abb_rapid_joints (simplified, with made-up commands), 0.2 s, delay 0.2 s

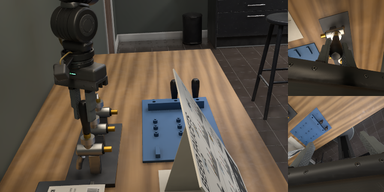R joints 150 -9 -132 96 -29 54 -157, 456 19 511, 0 0 -100, 0 -100 0, 110. L joints 99 59 -134 70 -57 16 -172, 496 610 168, 0 0 -100, 99 -11 0, 26. Torso joints 904. Camera 67 1291 552, 35 -85 -40, -93 -36 -5
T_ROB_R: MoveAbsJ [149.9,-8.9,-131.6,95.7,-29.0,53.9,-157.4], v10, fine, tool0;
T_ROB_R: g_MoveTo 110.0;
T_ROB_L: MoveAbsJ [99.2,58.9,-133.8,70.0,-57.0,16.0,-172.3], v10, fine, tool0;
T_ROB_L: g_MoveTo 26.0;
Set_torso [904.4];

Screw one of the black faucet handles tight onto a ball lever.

T_ROB_R: MoveAbsJ [149.9,-8.9,-131.7,95.6,-29.0,53.9,-157.4], v10, fine, tool0;
T_ROB_L: MoveAbsJ [99.2,58.8,-133.9,69.8,-56.9,16.2,-172.9], v10, fine, tool0;
T_ROB_L: g_MoveTo 41.0;
